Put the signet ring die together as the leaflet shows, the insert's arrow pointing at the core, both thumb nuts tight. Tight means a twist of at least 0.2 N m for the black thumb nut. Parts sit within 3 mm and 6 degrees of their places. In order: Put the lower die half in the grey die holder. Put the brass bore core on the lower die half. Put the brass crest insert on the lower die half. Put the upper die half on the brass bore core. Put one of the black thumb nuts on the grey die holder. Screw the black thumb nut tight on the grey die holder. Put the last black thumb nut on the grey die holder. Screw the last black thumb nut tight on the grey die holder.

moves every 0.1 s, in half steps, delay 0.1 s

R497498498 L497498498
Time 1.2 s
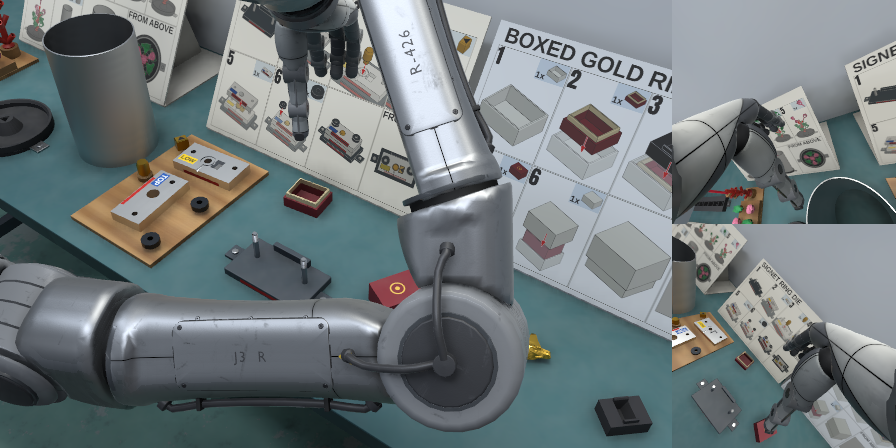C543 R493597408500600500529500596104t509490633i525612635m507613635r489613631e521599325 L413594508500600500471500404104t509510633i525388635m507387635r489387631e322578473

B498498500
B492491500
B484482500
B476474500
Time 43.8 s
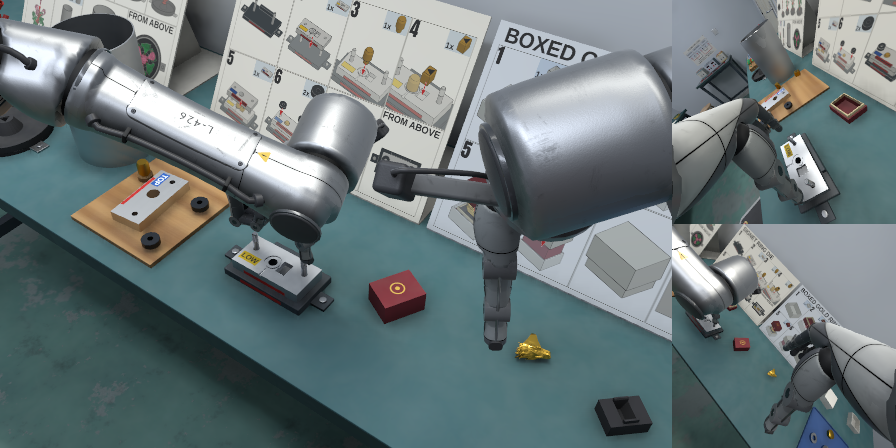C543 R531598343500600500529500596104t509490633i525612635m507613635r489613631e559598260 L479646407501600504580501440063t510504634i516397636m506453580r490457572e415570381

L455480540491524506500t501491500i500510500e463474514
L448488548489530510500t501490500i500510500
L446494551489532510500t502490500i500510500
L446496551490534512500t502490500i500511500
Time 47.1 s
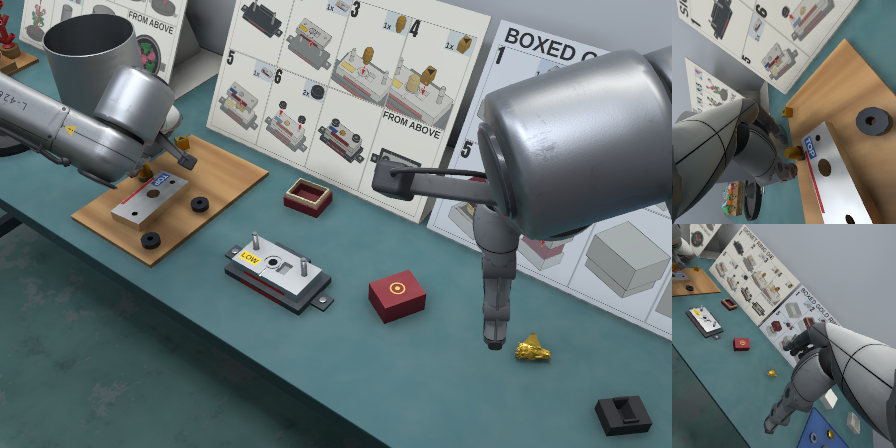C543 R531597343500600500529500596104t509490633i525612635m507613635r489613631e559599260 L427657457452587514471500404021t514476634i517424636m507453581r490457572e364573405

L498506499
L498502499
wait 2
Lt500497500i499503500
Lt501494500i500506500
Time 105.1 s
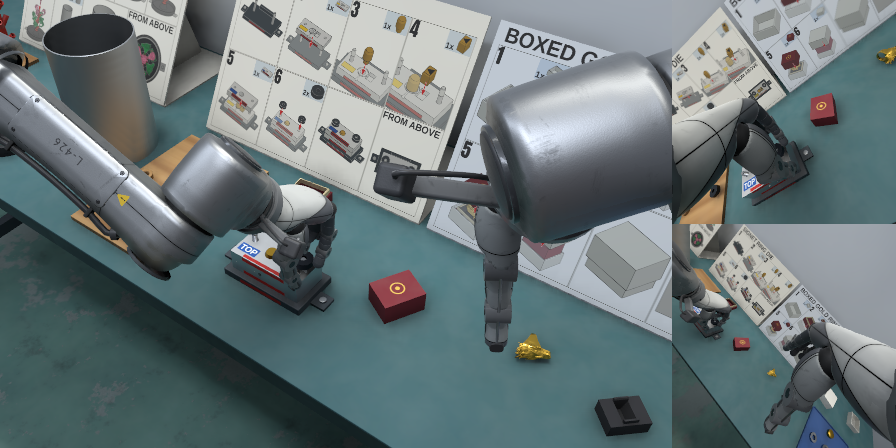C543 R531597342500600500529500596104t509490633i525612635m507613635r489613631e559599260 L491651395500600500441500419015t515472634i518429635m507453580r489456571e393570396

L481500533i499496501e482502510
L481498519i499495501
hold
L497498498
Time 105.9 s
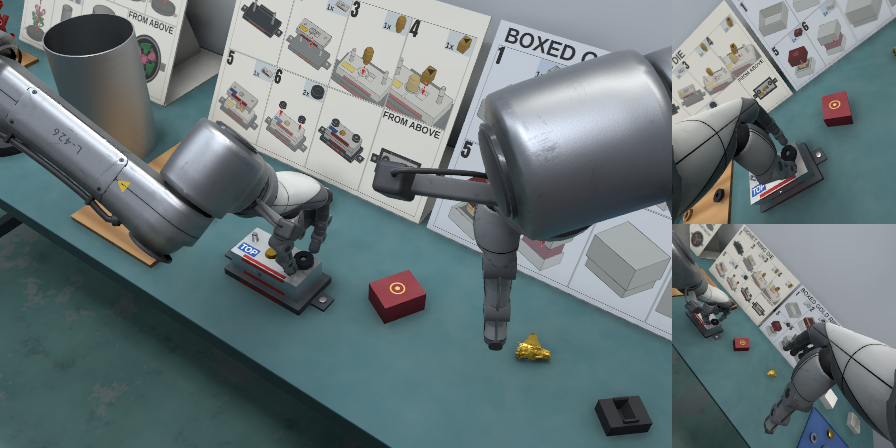C543 R531598343500600500529500596104t509490633i525612635m507613635r489613631e559599260 L489652401500600500441500419017t515473634i516426635m507453580r489456571e390570398

L497500498500516500500
L497500501500522500500
L497500501500526500500
L498498499501524498500
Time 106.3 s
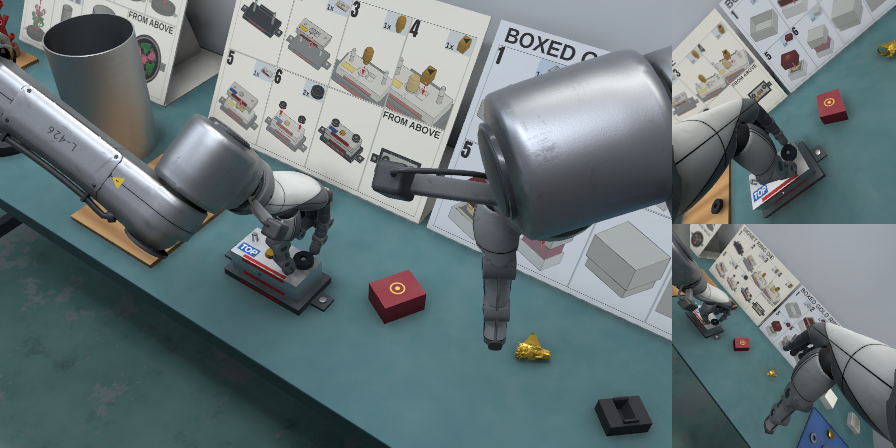C543 R531597343500600500529500596104t509490633i525612635m507613635r489613631e559599260 L489652401500600500432499427017t515473634i516426635m507453580r489456571e388571399

L497498498501518498500
hold
hold
hold
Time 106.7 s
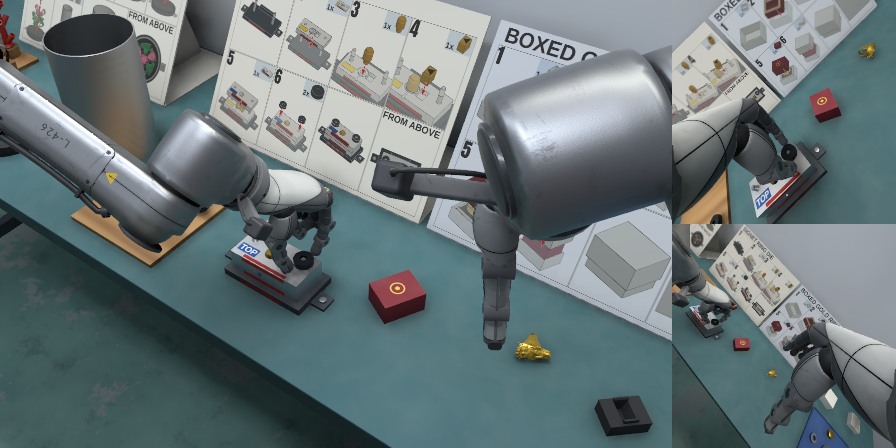C543 R531597343500600500529500596104t509490633i525612635m507613635r489613631e559599260 L489652401500600500424500435017t515473634i516426635m507453580r489456571e385573401

L498498499t501496500i500504500
Lt501494500i500505500
Li500505500
Lt500499500i500501500
Lt501487496i502514496m500500499r500500499
Lt503473490i505527489m500500496r500500497
Lt504463484i507536483
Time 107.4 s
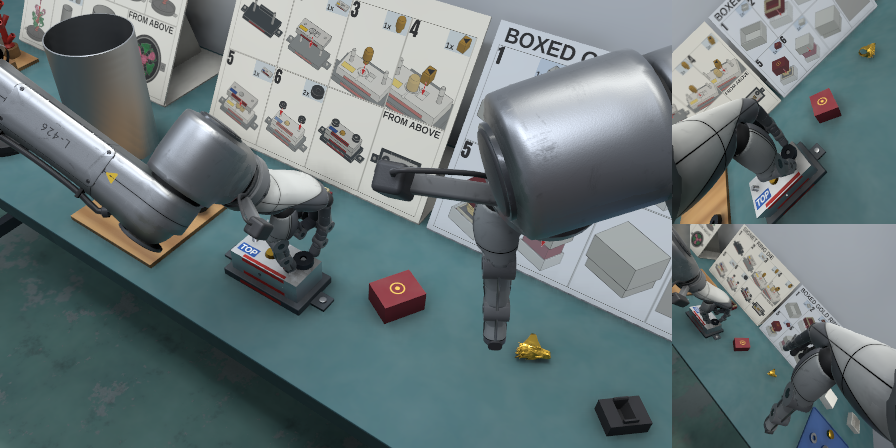C543 R531597343500600500529500596104t509490633i525612635m507613635r489613631e559599260 L489652401500600500424500435011t515469634i516430636m507453580r489456571e385573401

Lt504464484m500500497r500500497
Lt504464484i505535483m500500497r500500497
Lt504464484m500500497r500500497
Lt504464484m500500497r500500497
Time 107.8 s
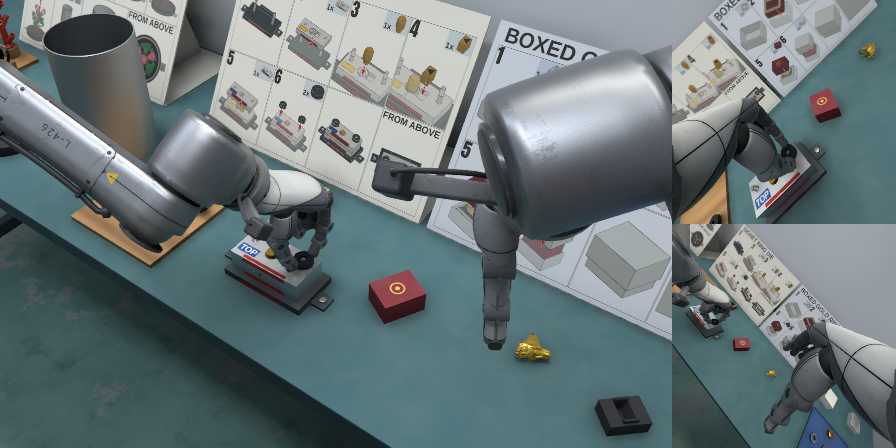C543 R531598343500600500529500596104t509490633i525612635m507613635r489613631e559599260 L489652401500600500424500435008t516467634i516432635m507453575r489456567e385573401

Lt504464484m500500497r500499497
Lt504464484m500500497r500499497
L498498499500508500500t504464484m500500497r500499497
L498498499500520500500t504464484m500500497
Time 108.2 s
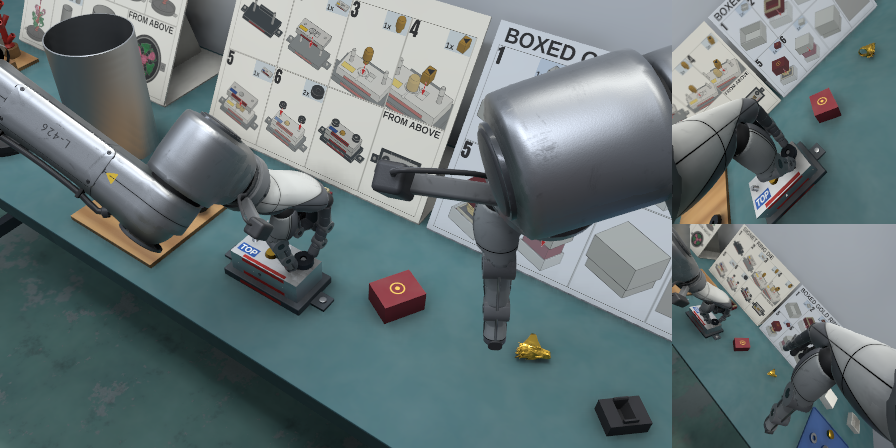C543 R531597343500600500529500596104t509490633i525612635m507613635r489613631e559599260 L489652401500600500424500435008t516467634i516432635m507453572r489456564e385573401

L498498499498528499500t504464484m500499498r500499498e487504506
L498498499498532499500t504464484
L498498499500532500500t504464484r500498499
L498498499500532500500t504464484
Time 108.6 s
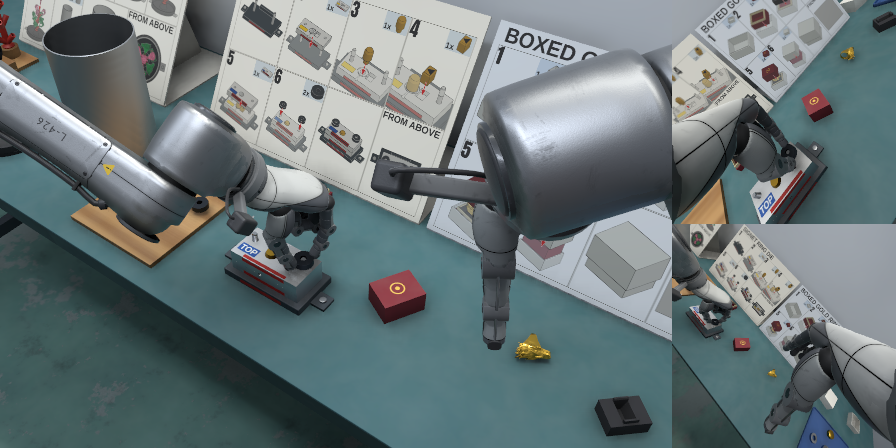C543 R531597343500600500529500596104t509490633i525612635m507613635r489613631e559599260 L489652401500600499414500449009t516467634i516432635m507452568r489454561e382573402

L498498499500532500500t504464484
L498498499500532500500t504464484
L498498499498532499500t504464484
L498498499498532499500t504464484e497500501
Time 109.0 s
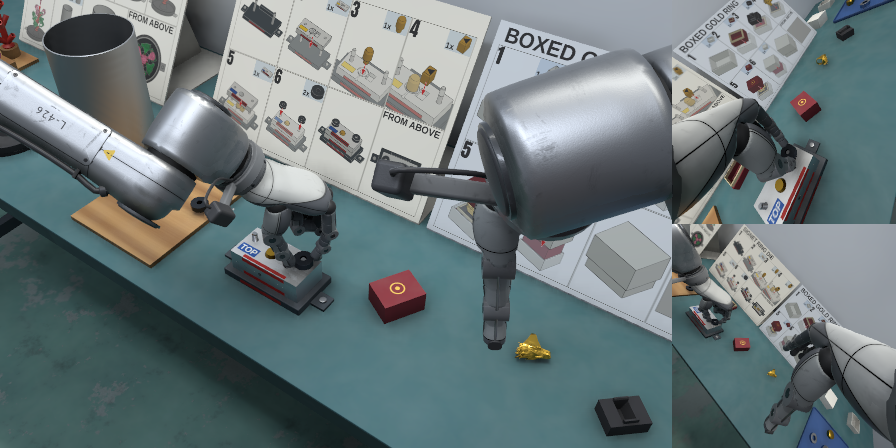C543 R531597343500600500529500596104t509490633i525612635m507613635r489613631e559599260 L489652401499600500405499470009t516467634i516432635m507452568r489453560e380574403

L498498499501524498500t504464484
L499496497501512498500t504464484
Lt504464484
L498498499t504464484
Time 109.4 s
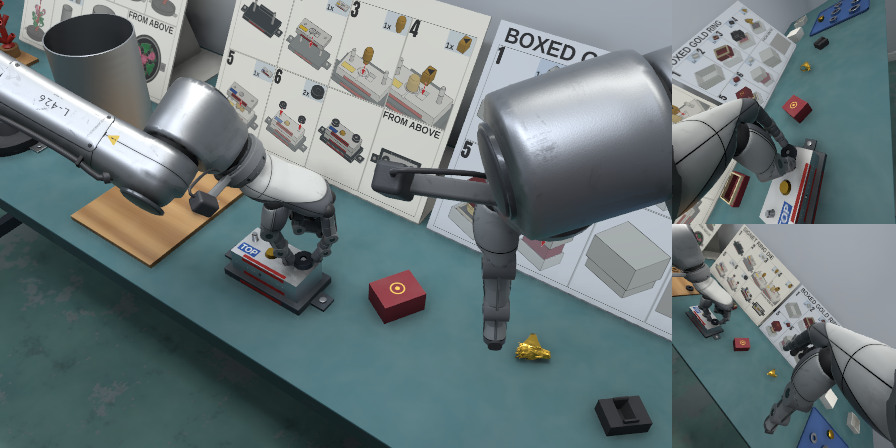C543 R531597343500600500529500596104t509490633i525612635m507613635r489613631e559599260 L489652401500600500401500487009t516467634i516432635m507452568r489453560e379574403

Lt504464484
L498498496500508500500t504464484
L497498498500522500500t503464484
L498498499500532500500t503464484
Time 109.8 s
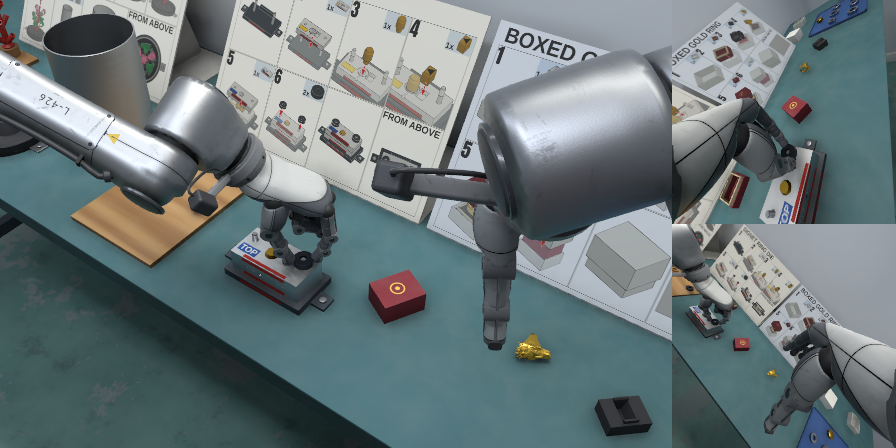C543 R531597343500600500529500596104t509490633i525612635m507613635r489613631e559599260 L489652401500600500401500489009t516467634i516431635m507452568r489453560e379574403

L498498499500536500500t503465484
L498498496500538500500t503464484
L498498499502538501500t503464484
L497498498500538500500t503465484
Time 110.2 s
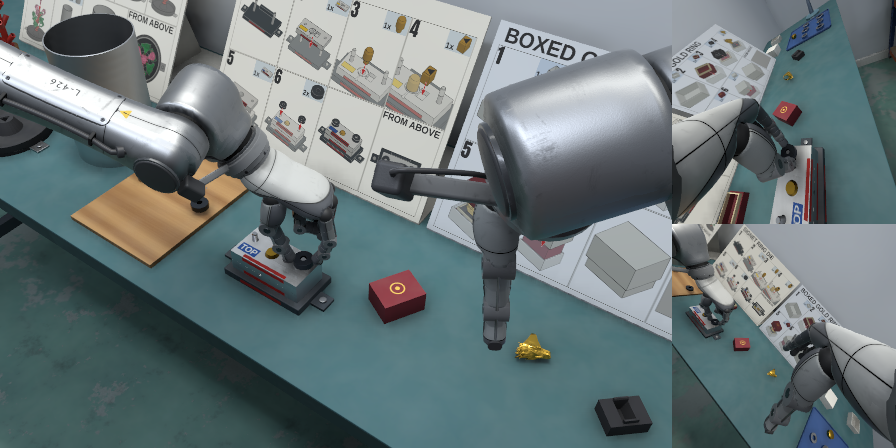C543 R531597343500600500529500596104t509490633i525612635m507613635r489613631e559599260 L489652401500600500401500513009t516467634i516431635m507452568r489453560e378580406

L498498496499538502500t503465484
L497498493499530502500t503465484e515536507
Lt503466485
Lt503466485
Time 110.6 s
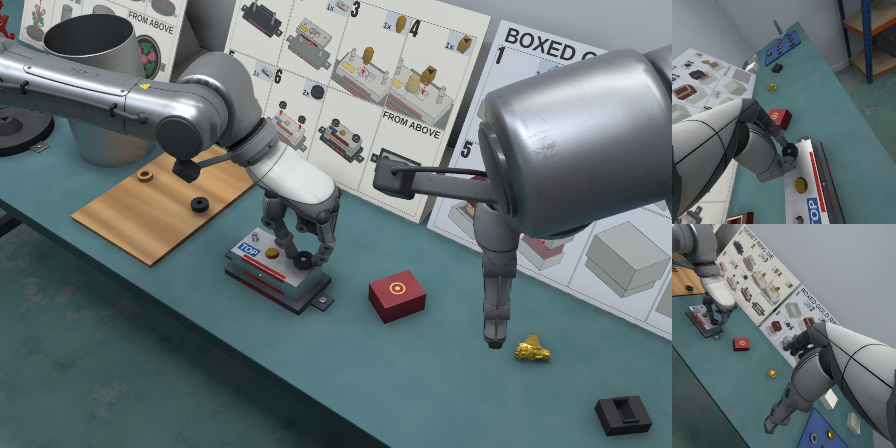C543 R531598343500600500529501596104t509490633i525612635m507613635r489613631e559599260 L489652402500600500406500535008t516466634i516432635m507452568r489453560e380589409

Lt503466485
Lt503466485
L497498498500500500500t502466485
Lt502466485
Lt502466485i507535483
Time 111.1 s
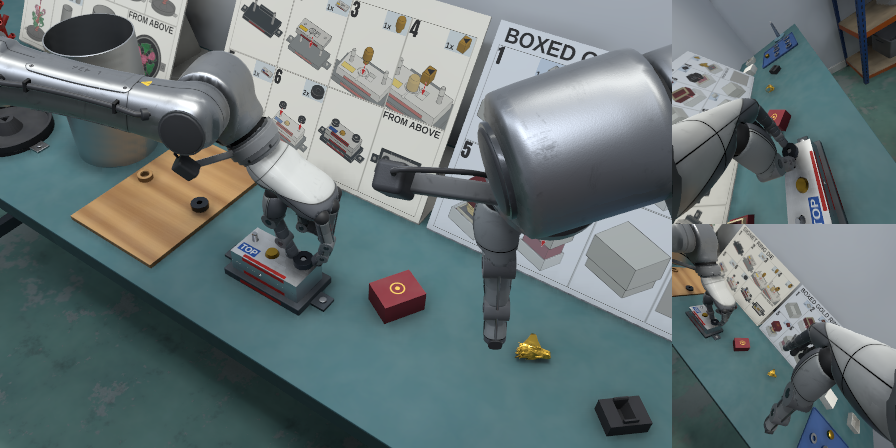C543 R531598343500600500529501596104t509490633i525612635m507613635r489613631e559599260 L489652402500600500407500537008t516466634i516431635m507452568r489453560e380589409

Lt502466485
L497498498500500500500t502466485
Lt502466485
Lt502466485
Lt502466485
L497498498500500500500t502466485
Lt502466485
Lt502466485
Lt502466485i507535483
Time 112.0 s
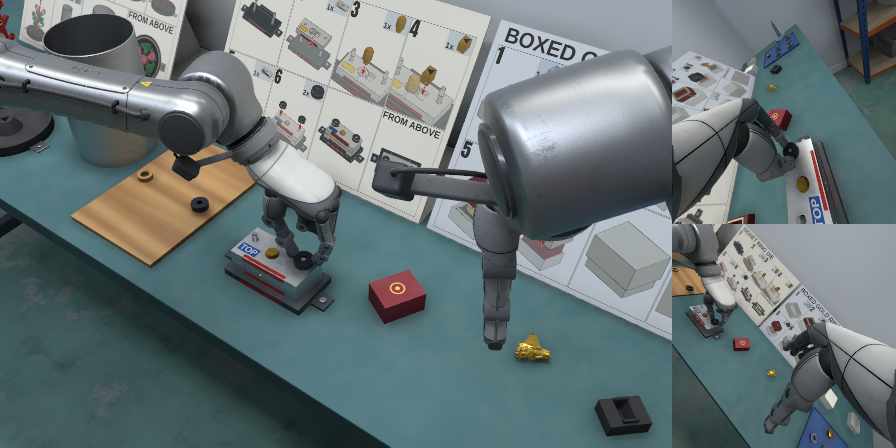C543 R531598343500600500529500596104t509490633i525612635m507613635r489613631e559599260 L489652402501600500407501537008t516466634i518431635m507452568r489453560e380589409

Lt501472489i505529488
Lt500489497i502512497
Lt500501500i499500500
Li499500500
Li500500499
Lt500500499i500500499
Lt500502500i500498500
Lt500504500i500496500
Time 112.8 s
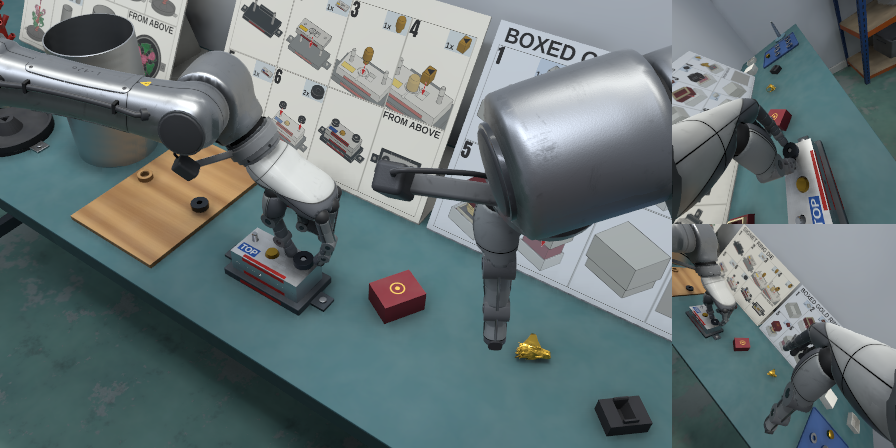C543 R531598343500600500529500596104t509490633i525612635m507613635r489613631e559599260 L489652402501600500407501537011t516468633i516429635m507452568r489453560e380590409

hold
Lt500504500i500498500m500501503r500502503
L498498499i500501500m500501507r500503507
Li500501500m499502508r500503507
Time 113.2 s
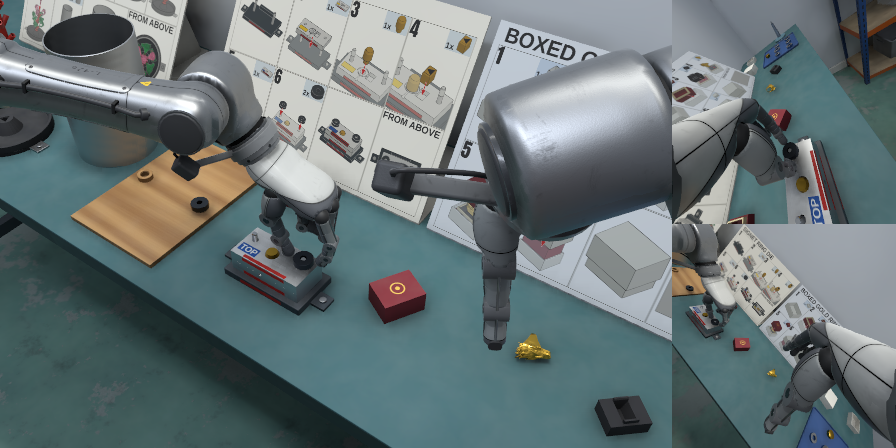C543 R531597343500600500529500596104t509490633i525612635m507613635r489613631e559599260 L489652402501600500407501537017t515472634i517425635m507452569r489453561e380590409

Lm499500507r500501506
Lm500500502r500501505
L494498494500506500500m500500502
L495498490499514502500m500500502r500500502
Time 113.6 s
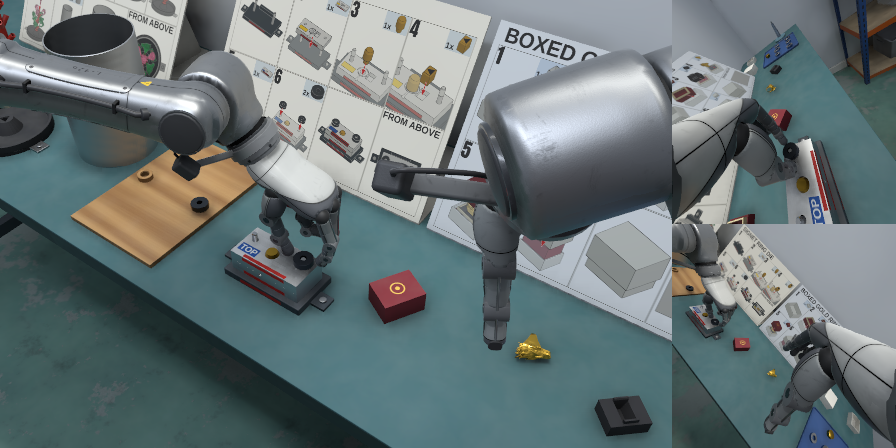C543 R531597343500600500529500596104t509490633i525612635m507613635r489613631e559599260 L489652402501600500407501537017t515473634i517426635m507453577r489457570e380590409

L495498490499520502500
L496498495500522500500m500499502
L497498498500518500500
L497498498500514500500
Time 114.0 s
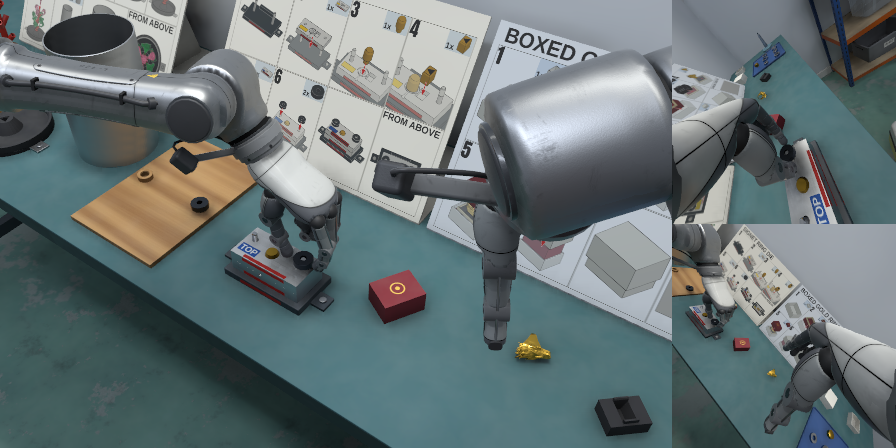C543 R531598343500600500529500596104t509490633i525612635m507613635r489613631e559599260 L489652401500600500413500549017t515473634i517426635m507453579r489456571e381593409

L498496496500508500500
L498498499
hold
hold
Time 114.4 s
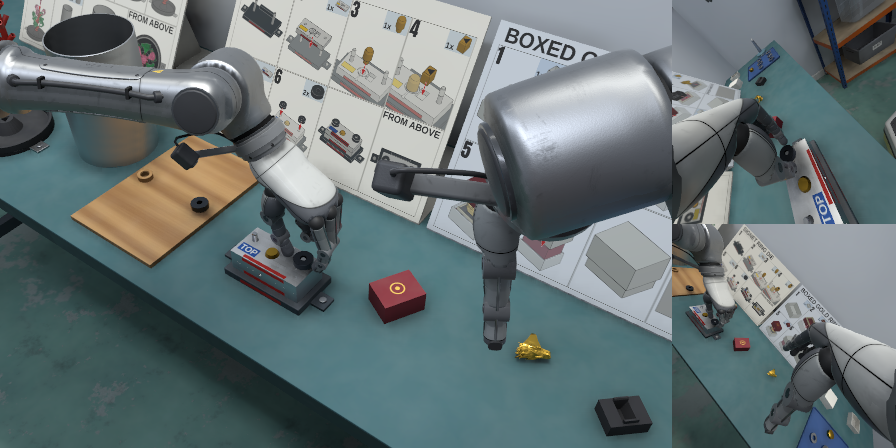C543 R531597343500600500529500596104t509490633i525612635m507613635r489613631e559599260 L489652401500600499416500554017t515473634i517426635m507453580r489456571e382595410

hold
Lt501497500i500504500
Lt501497500
Lt501497501
Lt500498501i500504500
Lt500497501i499499500
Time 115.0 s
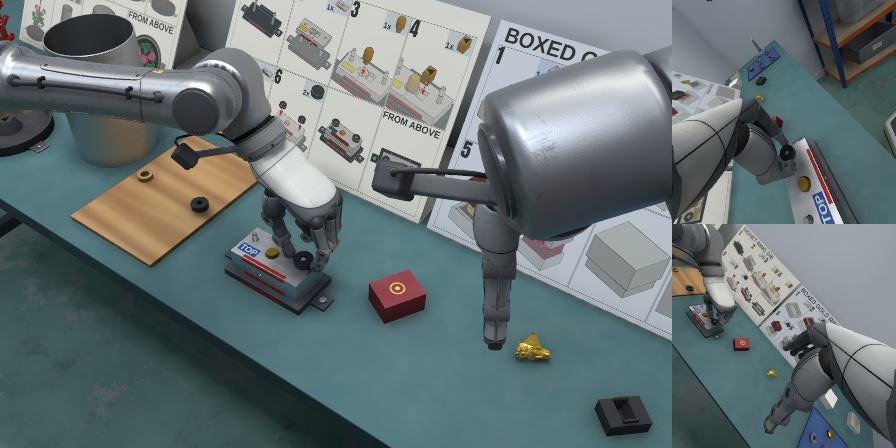C543 R531597343500600500529500596104t509490633i525612635m507613635r489613631e559599260 L489652401500600499416500554013t515470634i517429635m507453580r489456571e382595410

Lt501496500
Lt500495499i500505499
Lt502481494i503520494m500500498r500500498
Lt504469487i506532487m500500496r500500497
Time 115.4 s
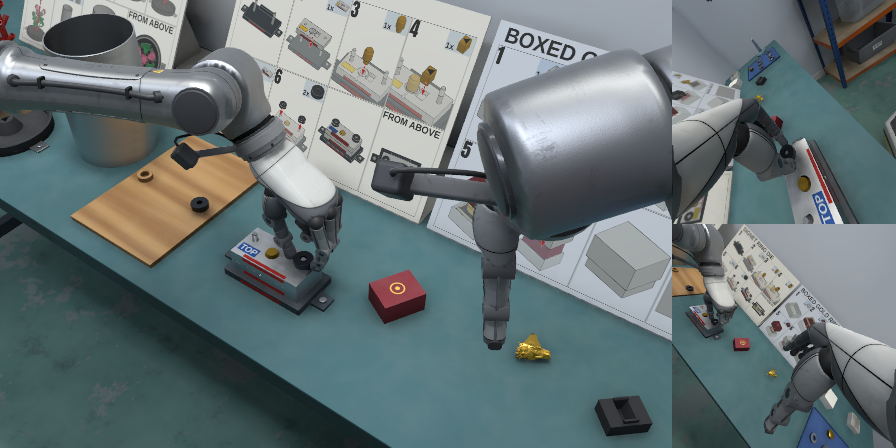C543 R531597343500600500529500596104t509490633i525612635m507613635r489613631e559599260 L489652401500600499416500554011t515468634i516429635m507453580r489456571e382595410

Lt504464483i507536483r500500497
Lt504464483i507536483m500500497r500500497
Lt504464484m500500497r500500497
Lt504465484m500500497r500500497
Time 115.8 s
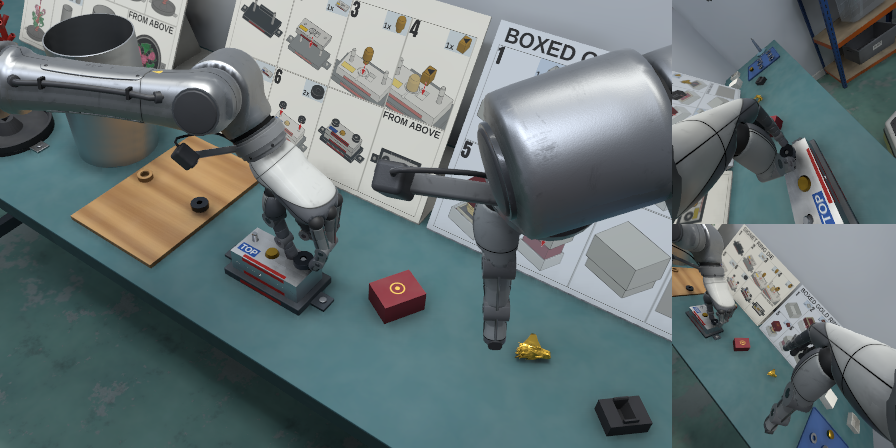C543 R531598343500600500529500596104t509490633i525612635m507613635r489613631e559599260 L489652401500600499416500554008t516466634i516431635m507453576r489456568e382595410

Lt504465484m500500497r500500497
L497496498500502500500t504464484m500500497r500499497
L497496498500512500500t504464484m500500497r500499497
L497498498500524500500t504465484m500500497
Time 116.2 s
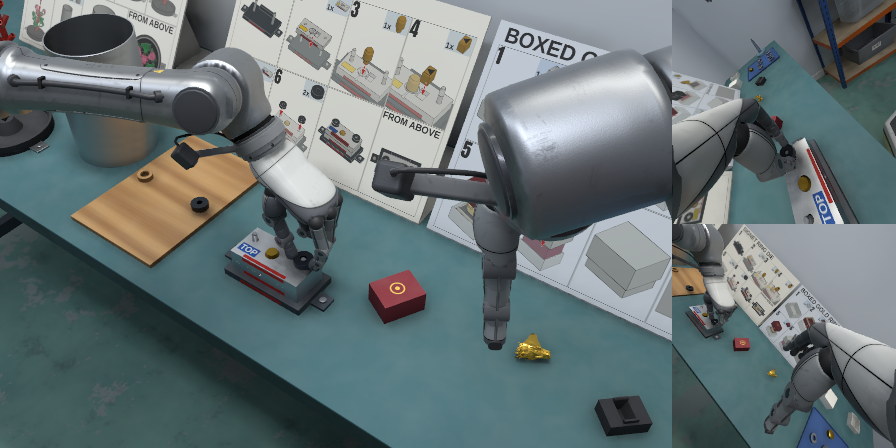C543 R531598343500600500529500596104t509490633i525612635m507613635r489613631e559599260 L489652401500600499417500555008t516466634i517431635m507452572r489456563e382596410

L497498498500530500500t504465484m500500497r500499498e529520495
L497496498502532501500t504465484m500499498
L498496496502532501500t504465484m500499498r500499499
L498498496500530500500t504465485r499499499
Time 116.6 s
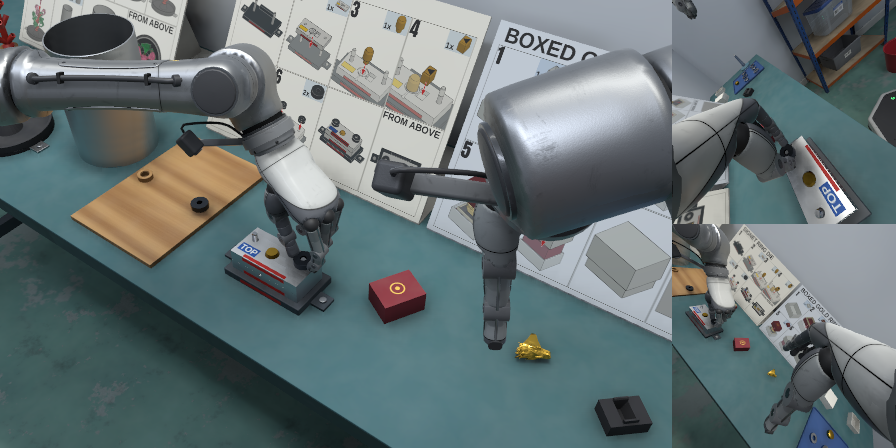C543 R531598343500600500529500596104t509490633i525612635m507613635r489613631e559599260 L489652401500600500430500571009t516466634i516431635m507452568r489455561e386599409

L497498498500522500500t504465485
Lt504465485
Lt504465485
Lt504465485
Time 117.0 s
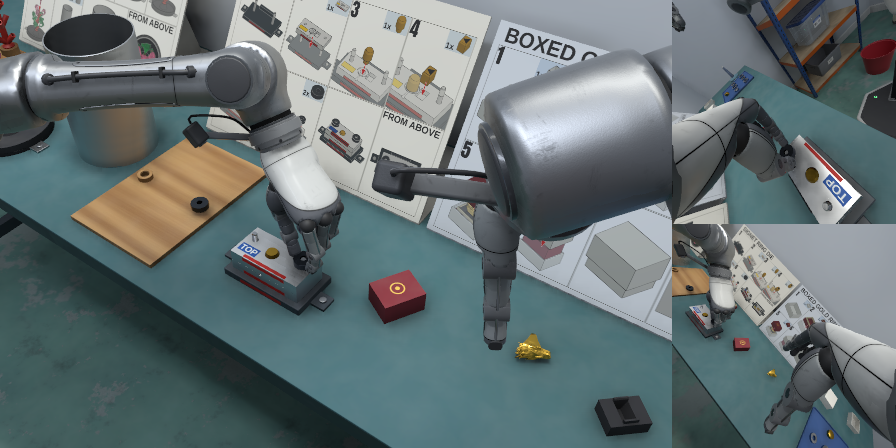C543 R531597343500600500529500596104t509490633i525612635m507613635r489613631e559599260 L489652401500600500438500579009t516466634i516430635m507451567r488454560e390602408

Lt503471489i506530488
Lt501489497i502512497
Lt500501500i500499500
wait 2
Lt500500499i500500499
Lt500502500i500498500
Lt499504500i500496500
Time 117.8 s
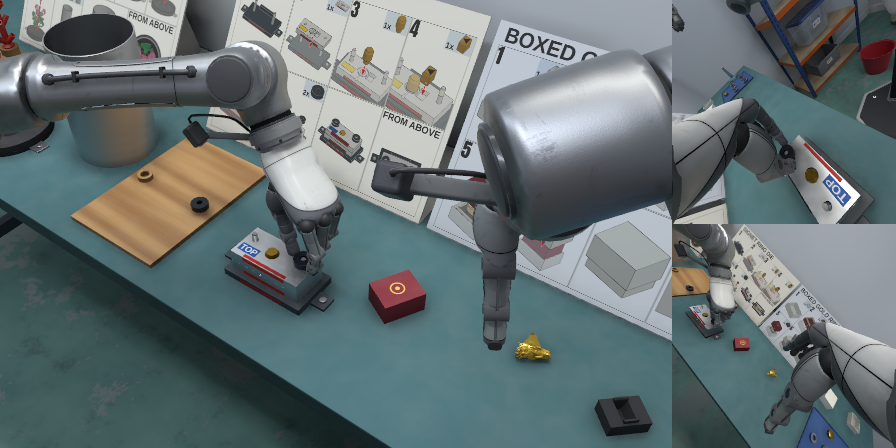C543 R531597343500600500529500596104t509490633i525612635m507613635r489613631e559599260 L489652401500600500439500579013t515469634i516428635m507451567r488454560e390602408

hold
Li500499500m500501503r500501502
Li500501500m500502507r500501506
Lm499501509
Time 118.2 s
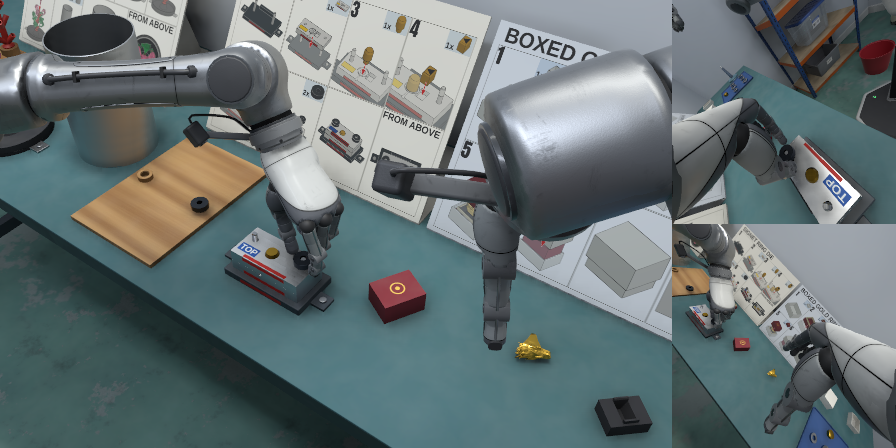C543 R531598343500600500529500596104t509490633i525612635m507613635r489613631e559599260 L489652401500600500439500579018t515472634i516424635m507451567r488454560e390602408

Lm499501508r501501506
L498494499t499502500i500499500m500500502r501501505
L498478499t499505500i500496500m500500502r501502505
L494460501500498500500t499504500m500500502r500501503
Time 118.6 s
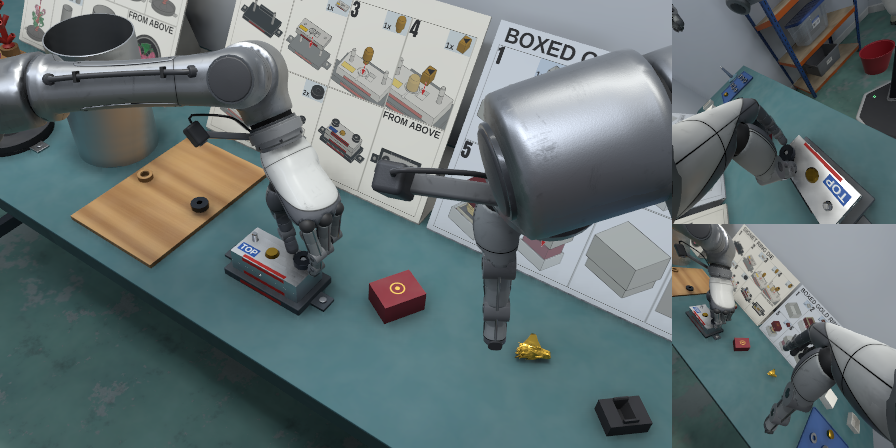C543 R531598343500600500529500596104t509490633i525612635m507613635r489613631e559599260 L489652401500600500439500579017t515473634i516425635m507454577r489456568e390602408

L485456509500490500500e486472500
L476460518500478500500m500499502
L470470524500468500500
L469482526500464500500
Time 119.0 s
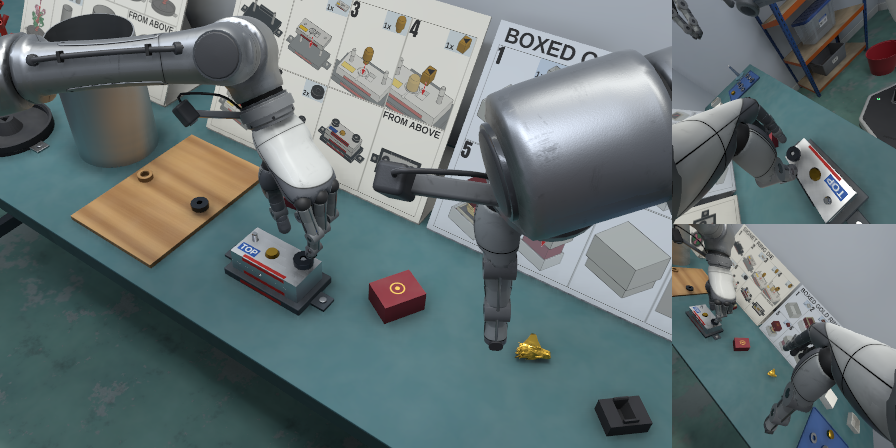C543 R531597343500600500529500596104t509490633i525612635m507613635r489613631e559599260 L487644403500600500433500574023t514477634i516421635m507454579r489457571e387596408

L469486526501462498500m500500501
L469488526501462498500e449472505
L469490526500462500500e450468501
L468492527500460500500e453468499
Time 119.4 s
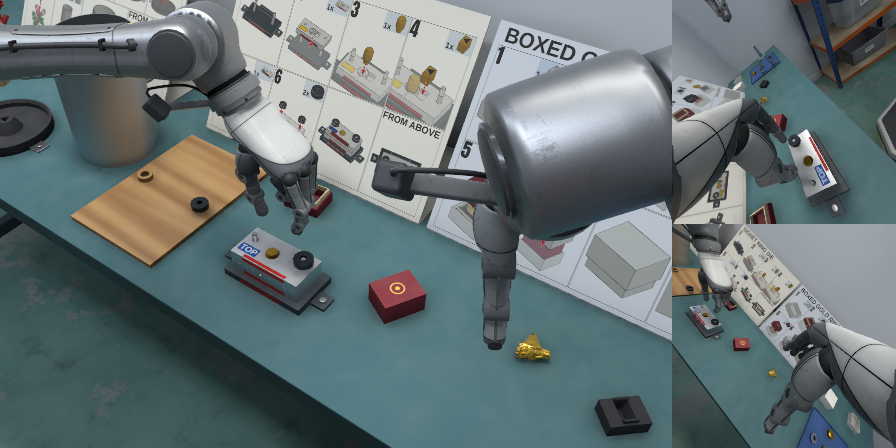C543 R531598343500600500529501596104t509490633i525612635m507613635r489613631e559599260 L481641409500600500416500554024t514477634i516421635m507453580r489457571e375591410

L468494527500460500500e454470497
L468496527501460498500
L467496526501462498500
L467496526501462498500
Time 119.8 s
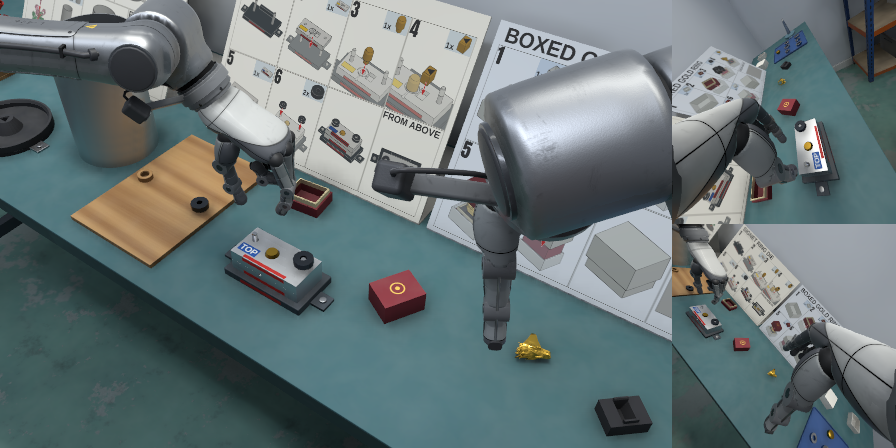C543 R531597343500600500529500596104t509490633i525612635m507613635r489613631e559599260 L475640415500600500404500527024t514477634i516421635m507453580r489457571e365584410

L469498526500462500500
L469498526500460500500e474462485
L469500526500460500500e478462483
L468498527501462498500e479466484
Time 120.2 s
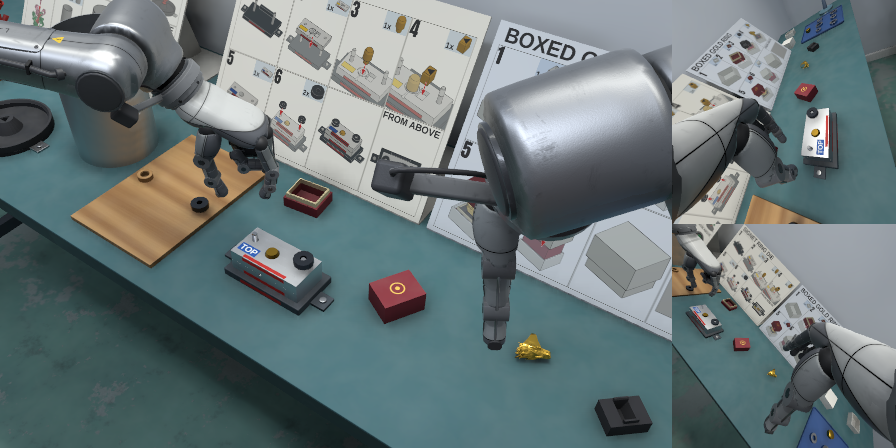C543 R531597343500600500529500596104t509490633i525612635m507613635r489613631e559599260 L469640420500600500400500503024t514477634i516421635m507453580r489457571e357577407

L467500526500462500500
L467500526502462501500
L469502526502460501500
L469502526502460501500
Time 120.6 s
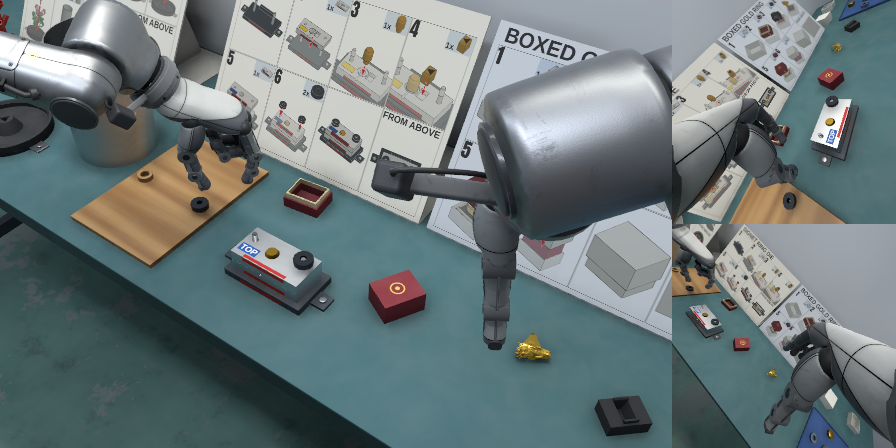C543 R531597343500600500529500596104t509490633i525612635m507613635r489613631e559599260 L462640426500600500404500471024t514477634i516421635m507453580r489457571e353570404

L469506526500460500500
L469508526501462498500
L469510526501462498500
L470514524500460500500
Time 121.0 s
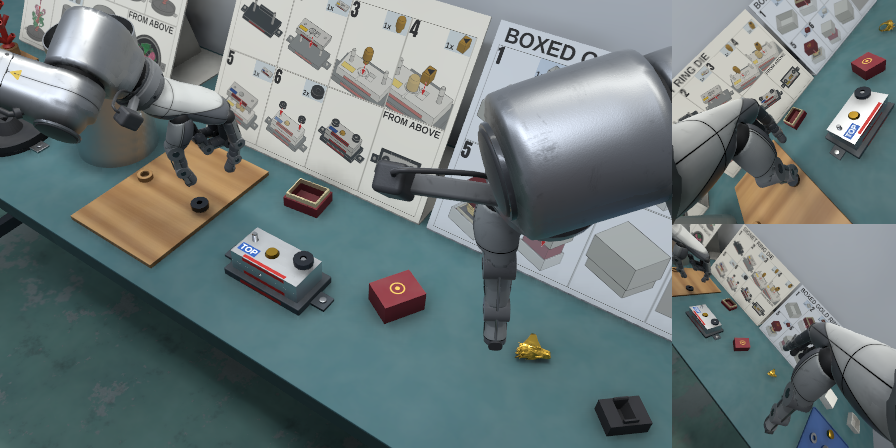C543 R531598343500600500529500596104t509490633i525612635m507613635r489613631e559599260 L456642432500600500416500445024t514477634i516421635m507453580r489457571e349568403

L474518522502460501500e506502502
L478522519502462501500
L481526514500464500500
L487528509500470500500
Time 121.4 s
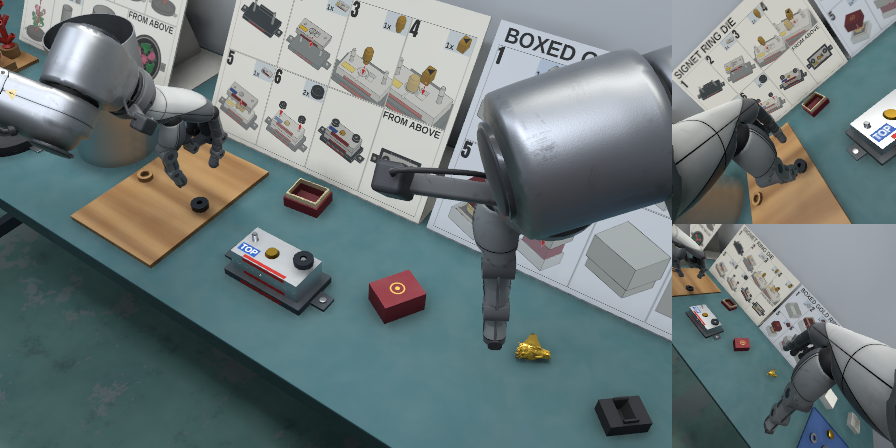C543 R531597343500600500529500596104t509490633i525612635m507613635r489613631e559599260 L451646437500600500435500424024t514477634i516421635m507453580r489457571e349569403

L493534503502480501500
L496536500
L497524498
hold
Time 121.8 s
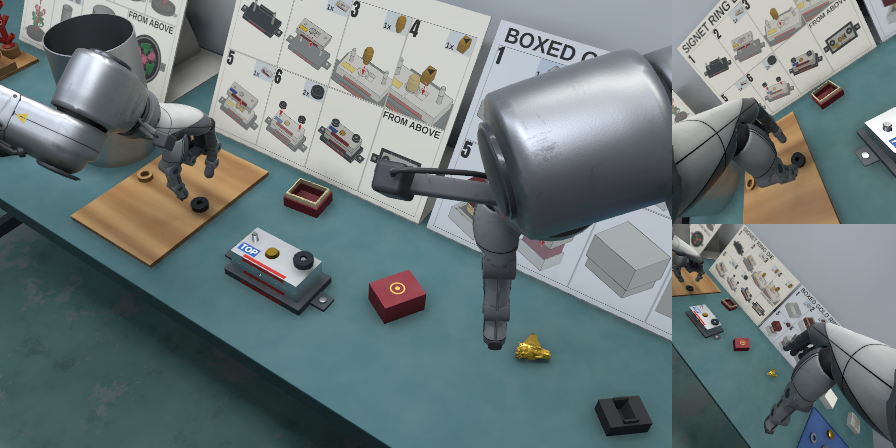C543 R531598343500600500529500596104t509490633i525612635m507613635r489613631e559599260 L450653438500600500448500415024t514477634i516421635m507453580r489457571e351573405

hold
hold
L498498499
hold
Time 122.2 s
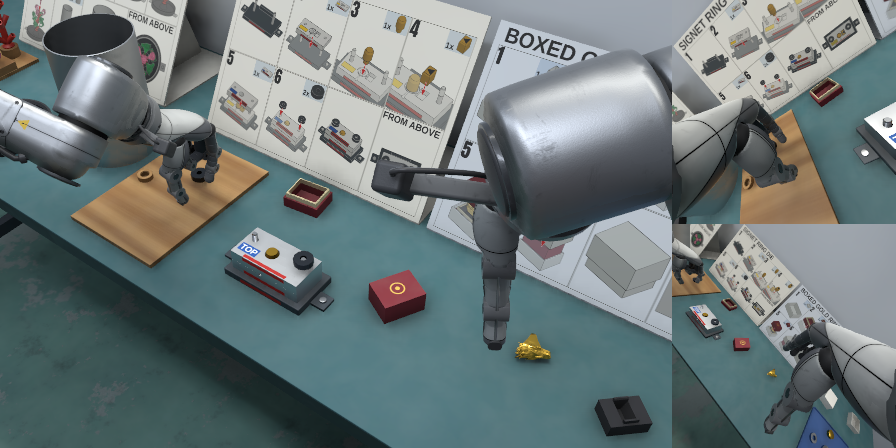C543 R531597343500600500529500596104t509490633i525612635m507613635r489613631e559599260 L450654438500600500447500415024t514477634i516421635m507453580r489457571e351573406

L498496503
L496486509
L494482525e502490497
L491486544
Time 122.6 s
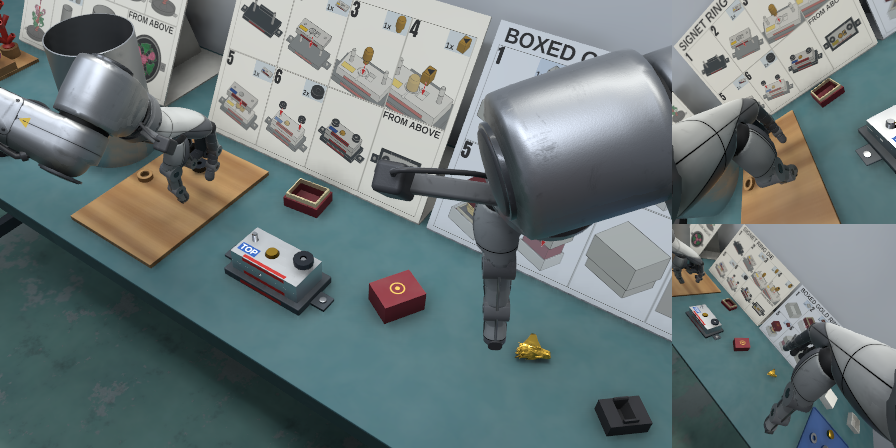C543 R531598343500600500529500596104t509490633i525612635m507613635r489613631e559599260 L450653439500600500447500415024t514477634i516421635m507453580r489457571e351573406

L489494557498498499500
L488500559
L490506548
L493512529
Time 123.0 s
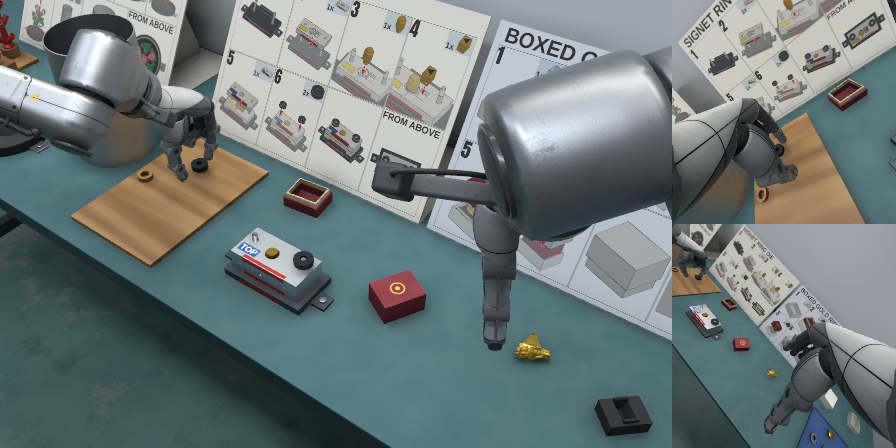C543 R531598343500600500529500596104t509490633i525612635m507613635r489613631e559599260 L448652450500600499448499415024t514477634i516421635m507453580r489457571e351574406

L496512514
L497506505
hold
hold
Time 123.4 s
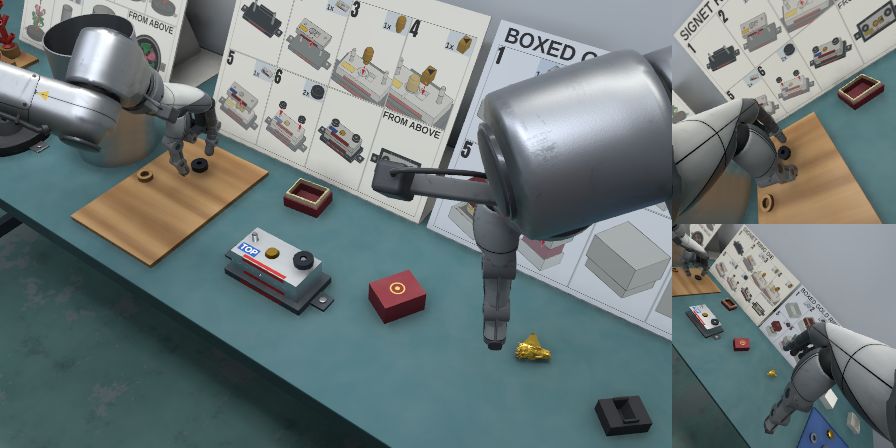C543 R531597343500600500529500596104t509490633i525612635m507613635r489613631e559599260 L448654455500600499448499415024t514477634i516421635m507453580r489457571e352576407

L494490513501502498500
L492486528501504498500
L491494532503504499500e506504502
L493508529503504499500e509508504
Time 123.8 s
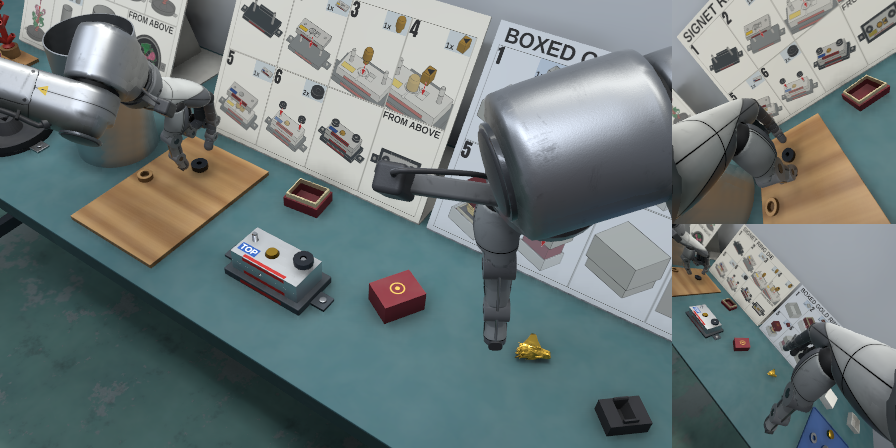C543 R531597343500600500529500596104t509490633i525612635m507613635r489613631e559599260 L447653457500600500447500415024t514477634i516421635m507453580r489457571e351576407

L496508517e507510504
hold
L497498498
L497498498500500500500
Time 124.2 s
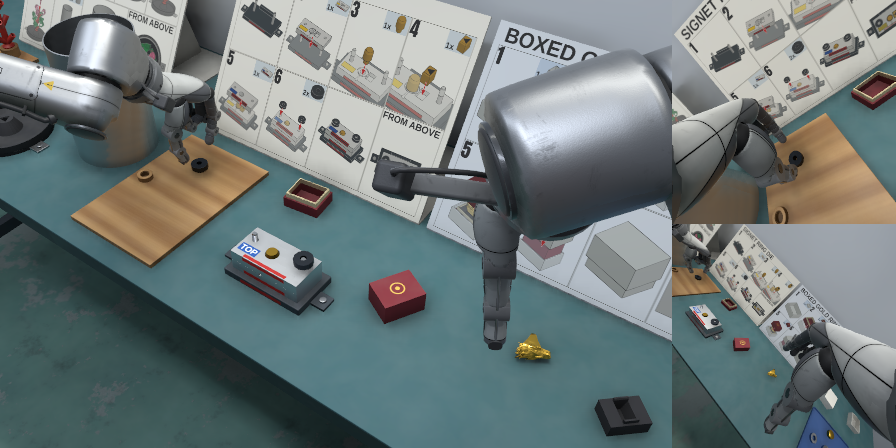C543 R531598343500600500529501596104t509490633i525612635m507613635r489613631e559599260 L446654462500600501445501416024t514477634i516421635m507453580r489457571e352577408

hold
hold
L498506499
L498512499
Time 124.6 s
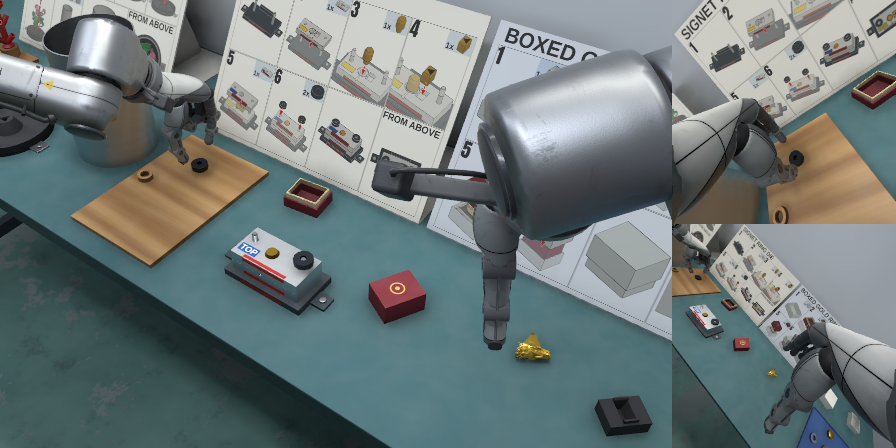C543 R531597343500600500529500596104t509490633i525612635m507613635r489613631e559599260 L446654462500600501445501416024t514477634i516421635m507453580r489457571e352577408

L497518498
L497522498
L498522496
L499518497500502500500
